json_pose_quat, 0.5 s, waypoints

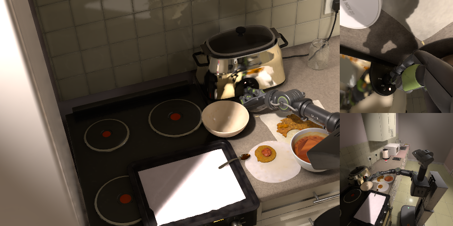R 793 -138 52, 100 0 6, 5 53 -85, 0, tips 16 44 111, 25 55 111, 8 51 113, -12 47 58, -26 45 53. Camera -519 627 1375, 69 -24 -68, -40 -92 -7
{"arm": {"position": [0.793, -0.138, 0.052], "rotation": [0.637, -0.332, 0.598, -0.355], "gripper": 0.000, "thumb": [0.016, 0.044, 0.111], "index": [0.025, 0.055, 0.111], "middle": [0.008, 0.051, 0.113], "ring": [-0.012, 0.047, 0.058], "little": [-0.026, 0.045, 0.053]}}

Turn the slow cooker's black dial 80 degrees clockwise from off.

{"arm": {"position": [0.793, -0.141, 0.051], "rotation": [0.686, -0.228, 0.633, -0.279], "thumb": [0.020, 0.064, 0.101], "index": [0.024, 0.050, 0.109], "middle": [0.005, 0.043, 0.108], "ring": [-0.012, 0.048, 0.057], "little": [-0.026, 0.045, 0.052]}}
